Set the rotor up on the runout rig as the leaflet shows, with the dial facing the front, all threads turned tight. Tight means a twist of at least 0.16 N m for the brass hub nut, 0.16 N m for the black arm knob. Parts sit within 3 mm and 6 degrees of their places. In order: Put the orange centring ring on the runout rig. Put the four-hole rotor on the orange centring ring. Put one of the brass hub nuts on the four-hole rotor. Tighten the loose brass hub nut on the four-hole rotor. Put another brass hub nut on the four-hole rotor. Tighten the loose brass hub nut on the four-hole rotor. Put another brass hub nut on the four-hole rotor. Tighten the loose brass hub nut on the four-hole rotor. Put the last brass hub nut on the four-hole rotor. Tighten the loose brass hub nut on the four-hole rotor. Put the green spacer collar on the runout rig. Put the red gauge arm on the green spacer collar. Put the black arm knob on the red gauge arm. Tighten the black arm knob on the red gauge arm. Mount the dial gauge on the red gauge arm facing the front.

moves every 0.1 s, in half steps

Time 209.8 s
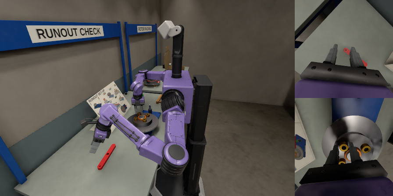C526 R478647489500600501600500494034e488595572 L426631383451587489478500598040e518604341

R502478501
R500462521500498500520
R501452557502494501500
R503452592505490504500
R506458616508486507500
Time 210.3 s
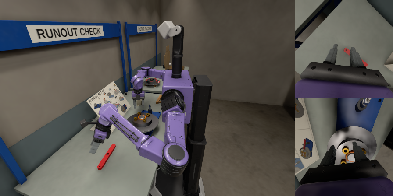C526 R478638500499600502600501498054e493590579 L426631383451587489479500598040e518604341

R505466626510482506500
R506474631513482506500
R504482633513482506500
R504488633513482506500
R504492636513480506500
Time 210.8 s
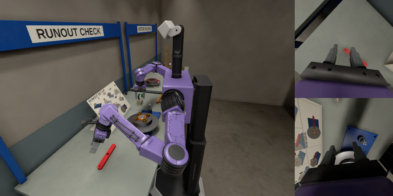C526 R479633530492599510599507513054e518584598 L426631383451587489479500598040e518604341

R504496636515480505500
R506498634515482505500
R506498634515482505500
R506498634515482505500
R504500636515482505500
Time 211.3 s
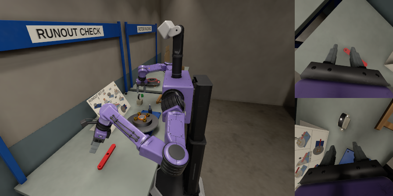C526 R480633561486597517596509528054e548588605 L426631383451587489479500598040e518604341

R504500636516482503500
R504500636516482503500
R504500636516482503500
R504502636516482503500e571514482
R506510634516482503500
